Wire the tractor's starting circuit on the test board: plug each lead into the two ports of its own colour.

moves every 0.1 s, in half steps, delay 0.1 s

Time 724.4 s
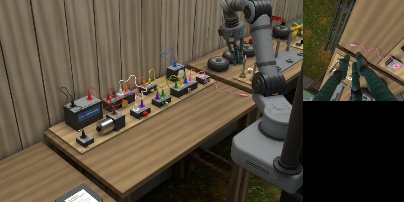C530 R610683664526596505414526457021e606603604

B501443500
B501450500
B501457499
B500466499
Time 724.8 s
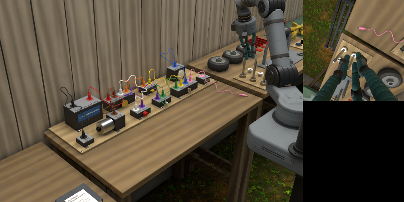C530 R628683682526596505414526457021e624603622

B500476500
B500487500
hold
hold
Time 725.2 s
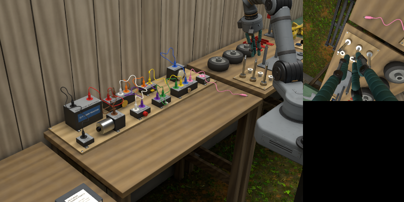C530 R636684690526596505413526457021e632603630

hold
hold
hold
R490510493496498493500
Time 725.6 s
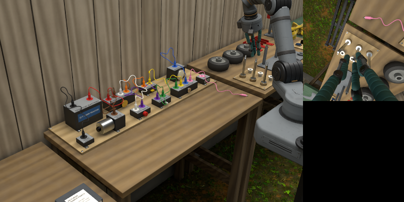C530 R635683690526596505414526457021e632603630

R476524485490494485500
R457542478481490476500
R447556471474486466500
R440570464471484458500
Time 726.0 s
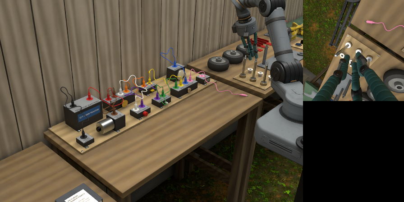C530 R631688687536593499418531451021e624607634

R439578460468484455500
R451586464468482455500
R470592471470482457500
R493582482474486464500
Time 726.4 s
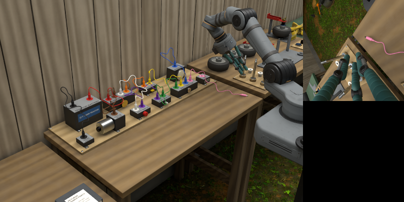C530 R618705679565575485438541433021e599627643

R508566491480490472500
R514546497488492486500
R510532498496496496500
R506516500
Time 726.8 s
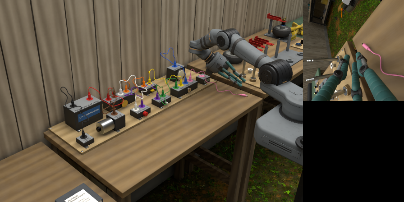C530 R619720677581556481453541422021e588649647

hold
hold
hold
hold
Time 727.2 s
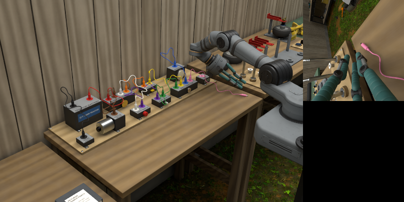C530 R619722677581556481453541422021e588651648

hold
R499500499
hold
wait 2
R498504490500504500500
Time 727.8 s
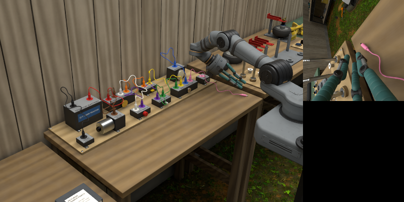C530 R619722676581556481453541422021e588651648

R495508482500512500500
R494512472500518500500
R494518469500520500500
R497522475500518500500
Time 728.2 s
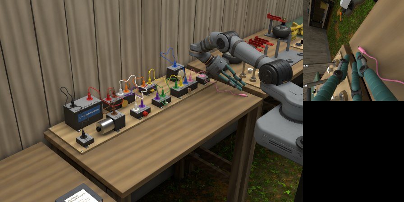C530 R618723673579556475447541426021e588652648

R498524482500514500500
R501520490
R501516496
R501512499
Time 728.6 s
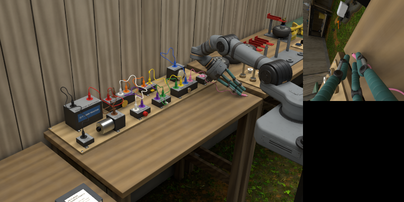C530 R618728668576556467440542432021e589657649

R501508501
hold
hold
R500508503
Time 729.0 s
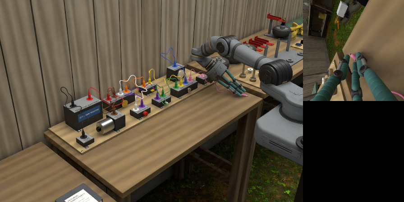C530 R618729668576556467440541431021e589658649

R500510503500500500490
R500510503500500500490
R500510503500500500490
R503506506501500501484
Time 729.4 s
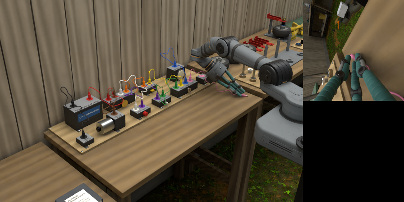C530 R618730668576555467440542432013e589659649

hold
hold
R503504503500498500500
hold
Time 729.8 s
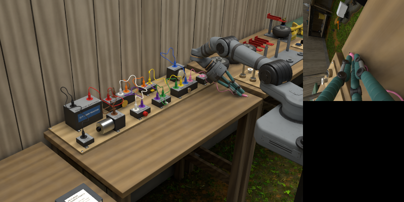C530 R618730668576556467440542432008e589659650

hold
hold
R503492503
R503480503500500503500
R500462500503500511500
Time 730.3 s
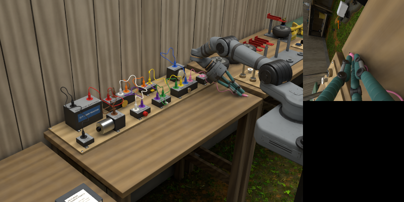C530 R618729668576556467440542431008e589658649

R496448501509498520500
R482438510513498535500
R464438523516498546500
R448450533519496552500
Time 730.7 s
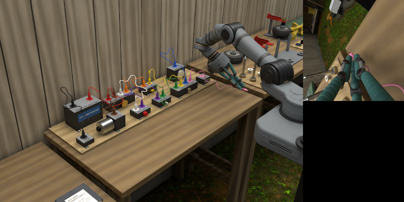C530 R616719669567569473435536433008e594638647

R440464539519496552500
R437474542521496553500
R441480543519496555500e566444478
R443484542521494556500e569452481
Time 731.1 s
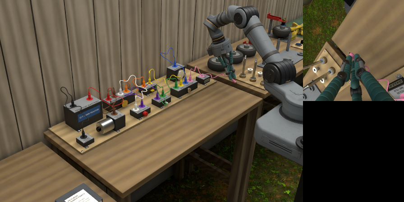C530 R604710677535593486427518435008e605619640

R443486542521494556500
R441488541521496556500
R443490542521496556500
R445494542521494556500
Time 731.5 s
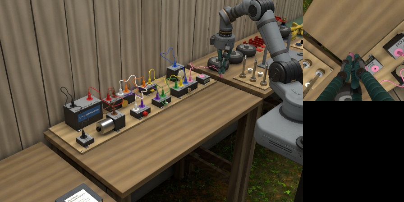C530 R591707686495600502426498433008e618610636

R448496542519494555500
R455500537518496551500
R464506535516496541500
R469510532510498527500
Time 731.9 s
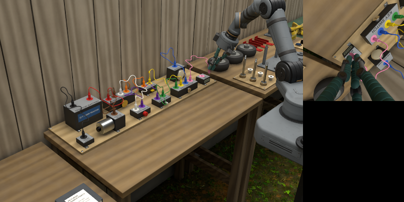C530 R580706695457589515433480429008e630609637

R471514527506498514500
R473516522
R480514514
hold
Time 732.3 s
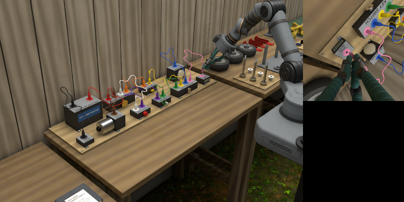C530 R573709701446582519436475427008e631614642

R499502501
R500500500
hold
R500502500
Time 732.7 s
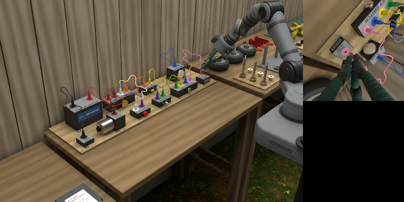C530 R572709702446582519436475427008e630615642

R509508503
R514514505
R510514504
R501512501
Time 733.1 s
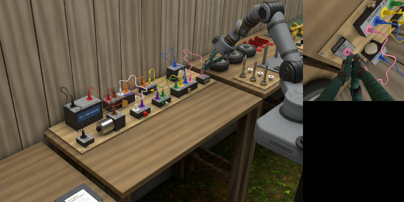C530 R574711702446582519436475427008e631616643

R499510499
R500510500
R501514501
R500518500499500499500
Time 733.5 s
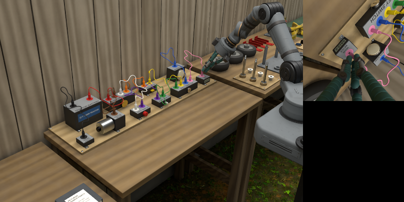C530 R574713703446582519436475427008e631617644

R501522499
R501526499
R501532499497500497500
R501534499
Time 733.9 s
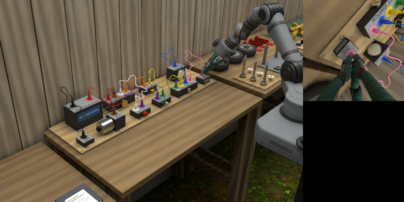C530 R574715703445581520437475427008e631619645

R501532499
R501530499
R499520499
R499508499
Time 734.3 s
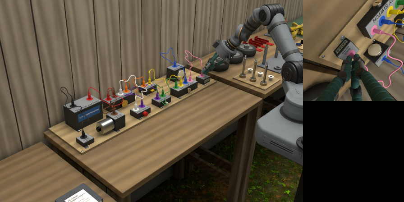C530 R574716703444581520437474427008e631619646

R497500500
R497494500
R496494501500500500500
hold
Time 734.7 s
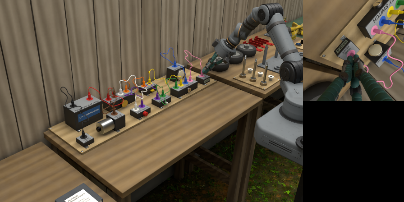C530 R574715703447582518436475427002e630618645

R497500500
hold
hold
R497500500501500501515
